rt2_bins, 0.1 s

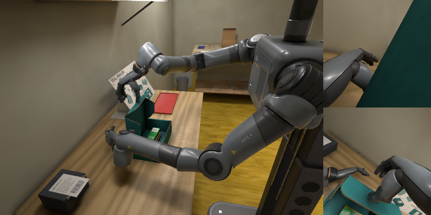R 632 15 1149, -1 0 -100, 100 -4 -1, 55, tips 17 11 124, 27 82 125, 6 83 125, -16 83 121. L 699 16 956, -1 -91 -42, -98 10 -19, 94, tips 17 8 123, 29 -102 125, 6 -103 124, -18 -102 121. Base. Camera 317 685 1506, 22 -85 -49, -97 -22 -4

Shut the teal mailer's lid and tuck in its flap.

0 115 129 120 127 138 128 108 128 128 128 128 128 128 128 128 128 128 128 128 128 128 128 128 128 128 2 128 128 128 128 128 128 128 128 128 128 128 128 128 128 128
